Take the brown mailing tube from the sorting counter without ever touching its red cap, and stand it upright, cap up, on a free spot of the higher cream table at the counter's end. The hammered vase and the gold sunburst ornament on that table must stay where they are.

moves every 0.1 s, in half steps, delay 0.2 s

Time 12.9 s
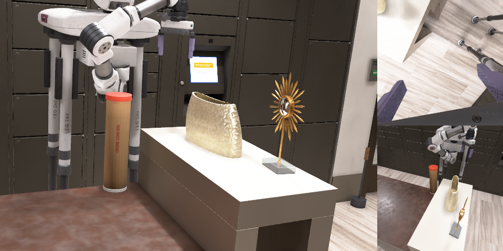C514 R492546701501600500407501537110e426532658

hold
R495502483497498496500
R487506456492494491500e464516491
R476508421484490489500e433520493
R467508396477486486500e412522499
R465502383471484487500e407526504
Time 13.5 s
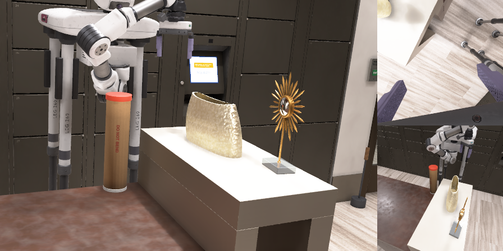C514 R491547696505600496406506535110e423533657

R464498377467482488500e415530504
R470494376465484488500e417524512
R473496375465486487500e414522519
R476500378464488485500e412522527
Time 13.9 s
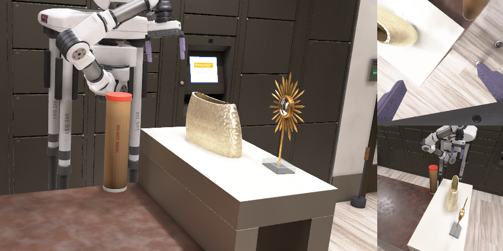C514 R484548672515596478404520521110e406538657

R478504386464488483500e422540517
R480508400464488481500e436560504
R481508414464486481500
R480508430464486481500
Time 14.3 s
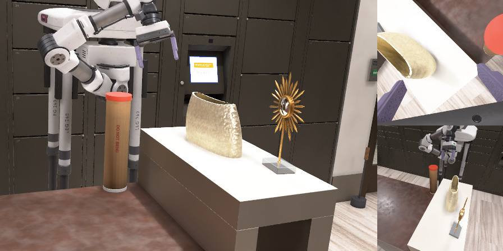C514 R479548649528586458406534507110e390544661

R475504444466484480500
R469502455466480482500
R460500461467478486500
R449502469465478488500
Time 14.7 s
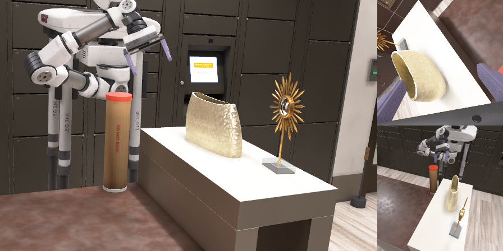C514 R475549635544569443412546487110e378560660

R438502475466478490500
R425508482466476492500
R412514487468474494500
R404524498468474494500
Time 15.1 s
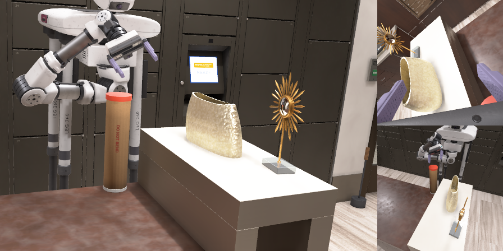C514 R464549630559551437420546463110e368581664

R402528511470472494500
R409530526472470491500
R420528538475468489500
R428528547475468489500
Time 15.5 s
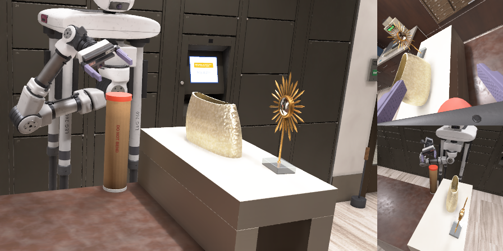C514 R446554630572534440431540439110e361609675

R435530552475468489500
R438542549475468489500
R442558546476466490500
R452580536479466496500
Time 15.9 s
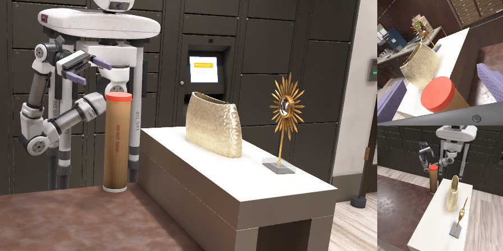C514 R431560639586517452449532420110e364633687

R467602521480464504500
R485618505484464511500
R497624494485466515500
R504624489485468517500
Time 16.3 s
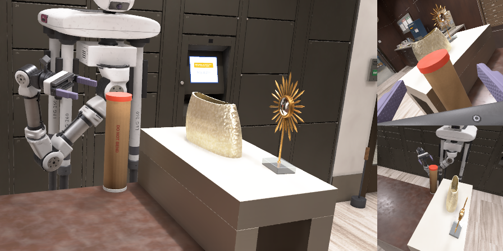C514 R422576645595509471470520407110e376652696

R509624486485470519500e538530517
R511616484485474519500e517518525
R508600486487478517500e499510529
R502580489491484514500e489504527
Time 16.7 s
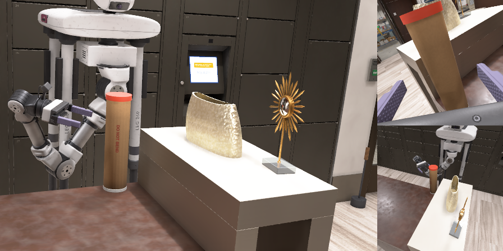C514 R424604642598519493491506401110e387662701

R500560492494488509500e486500521
R501536496495494507500e489498514
R500516498
R500504500
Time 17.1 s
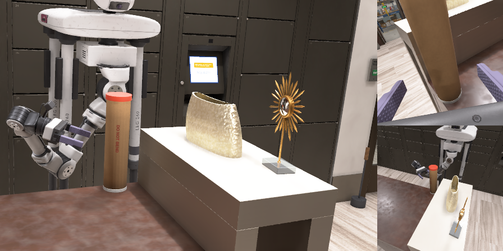C514 R424616641597525500500501400110e386662705

hold
hold
R524498499e493498507
R551500500e491498514
R576500501e497502515
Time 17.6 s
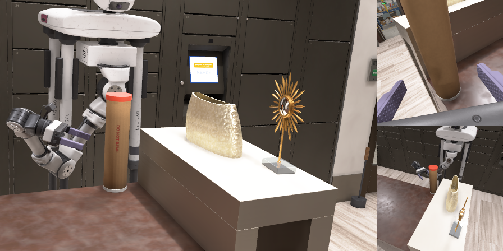C514 R424617641597526500500500400110e385662706

R584500502e513508504
R590500501e526512495
R590502501500500500482
R580502501
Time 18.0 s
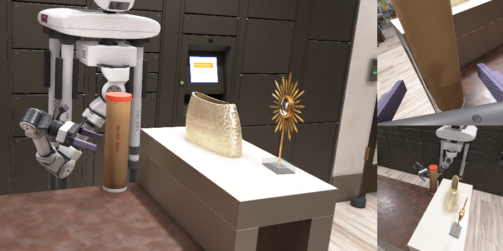C514 R439617641597526500500500400110e386663707

R565500499500500500463
R545500499
R528500499
R514500499
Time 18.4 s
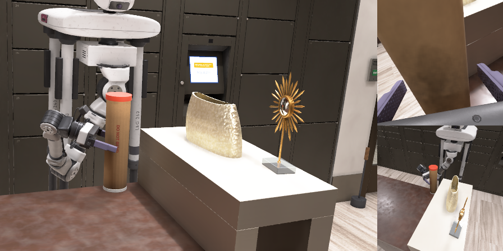C514 R453617641597526500500500400107e390665706

hold
hold
R500500500500500500494
hold
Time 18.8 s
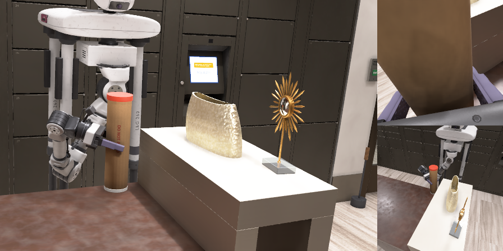C514 R457617641597526500500500400078e392665705

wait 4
R500472500500500500490
R500442500
R500408500
R500392502
R500398502
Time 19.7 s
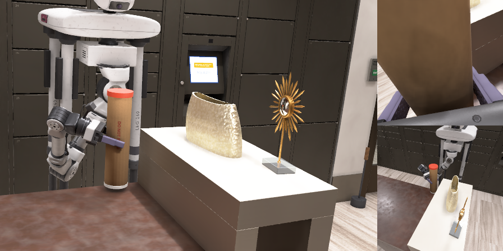C514 R457612641596526500500500400078e388662702

R500418502
R500454500
hold
R500498498
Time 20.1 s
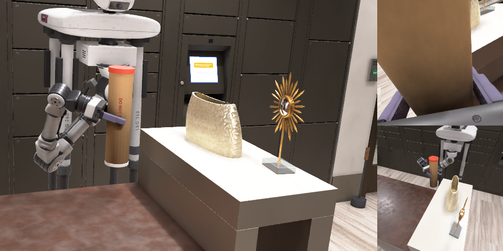C514 R457593642596527500501500400078e377650691

hold
R500500500
R503488493
R506466478
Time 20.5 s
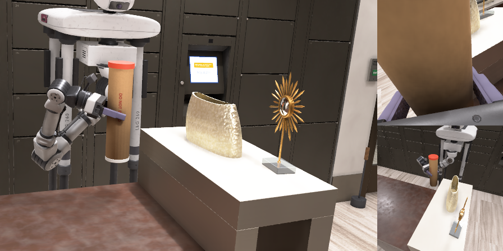C514 R457591641597526500500500400078e376648689

R513440461
R522422445
R530414433500502498500
R535414428
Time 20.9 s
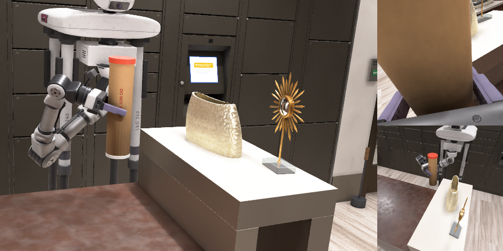C514 R458585637596526501501500400078e374642684

R540422423
R547430419
R555440416
R563450414
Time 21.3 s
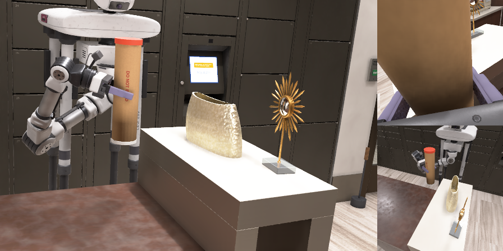C514 R466567621597526500500500400078e376620664

R569462415
R575472414
R580482417
R586490420
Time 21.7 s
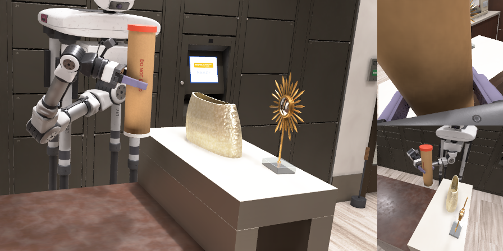C514 R477558607597526500500500400078e384610655

R591498425500504500500
R594502429
R595502433
R600502438
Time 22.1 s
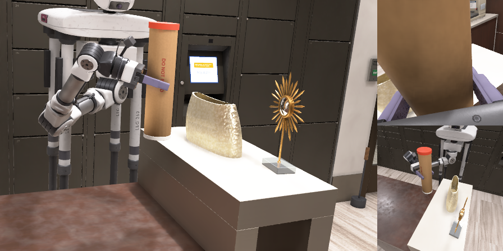C514 R494556591597526500500500400078e397600646

R603504443
R606506447500502498500
R606512451
R607518455
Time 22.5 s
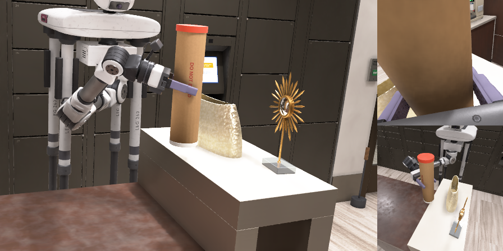C514 R514556579596526499499500400078e414592640

R598528460
R579536468
R555540477
R529538484
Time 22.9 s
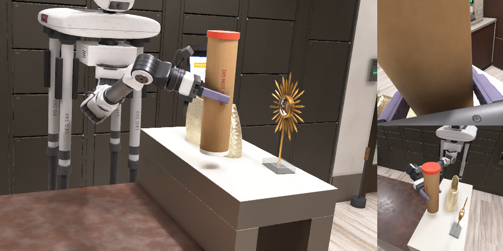C514 R535559570597526499499500400078e434584639

R513530491
R503520495
R502512500
R500508502
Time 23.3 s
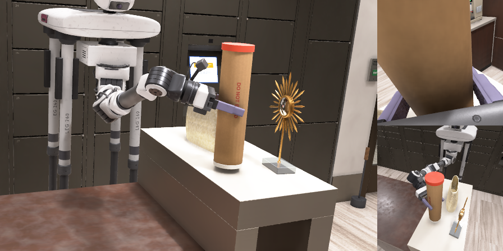C514 R542566567597526498498500400078e442584639

R498506500
hold
hold
hold
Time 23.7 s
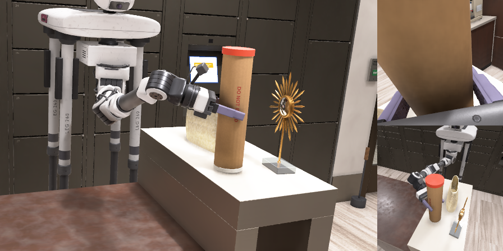C514 R543568567597526498498500400078e442586639

hold
R500502500
R500506500
R500508500
R500508500
R500510500
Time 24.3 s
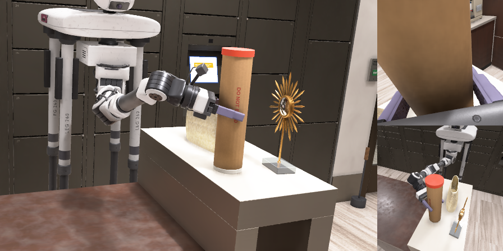C514 R543568567597526498498500400078e441586639

R500500500
hold
hold
R500500500
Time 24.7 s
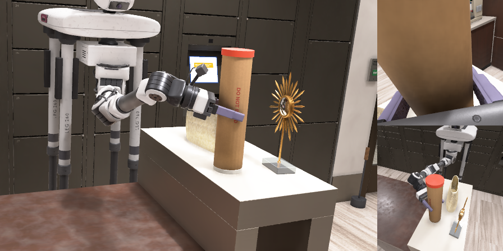C514 R543568567597526498498499400078e441587639

hold
hold
R500500500500500500533
hold
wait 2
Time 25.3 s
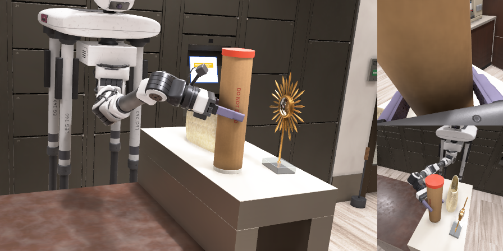C514 R543568567597526498498500400078e441586639

hold
hold
R492500500
R469498500
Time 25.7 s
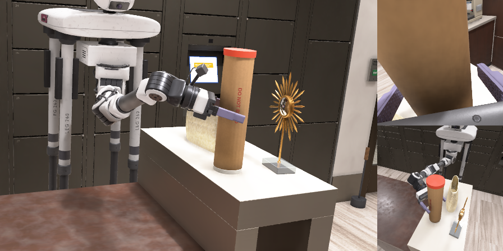C514 R543568567597526498498500400110e441586639

R443496501
R417492502
R401490503
R393490503
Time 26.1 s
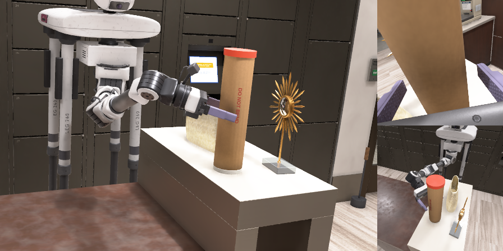C514 R535568567597526498498500400110e437588639

R397492504500500500500
R413492503
R437496502
R470498502
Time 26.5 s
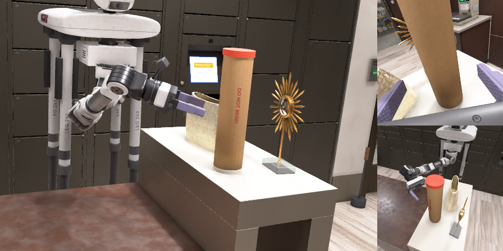C514 R515566567597526498498500400110e421592639

hold
hold
hold
hold
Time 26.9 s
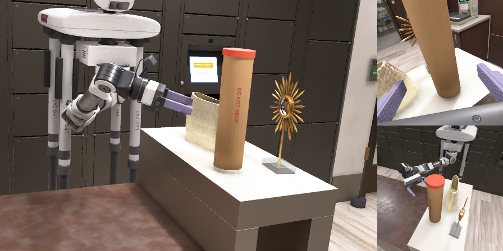C514 R509566568597526498498500400110e416593640

R500500500
R502500500
hold
hold
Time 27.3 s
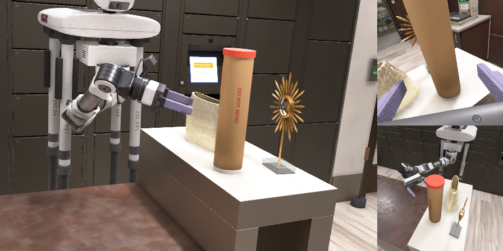C514 R509565568597526498498500400110e416593640

hold
hold
hold
hold
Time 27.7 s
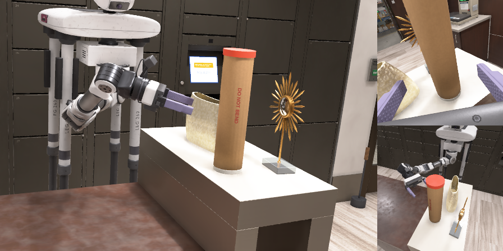C514 R509565568597526498498500400110e416593640

hold
hold
hold
hold
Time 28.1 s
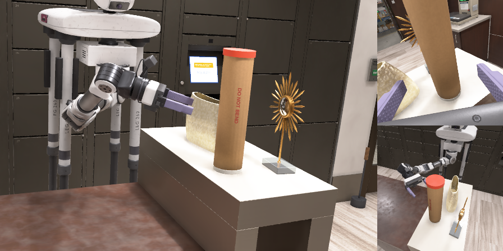C514 R509565568597526498498500400110e416593640

done
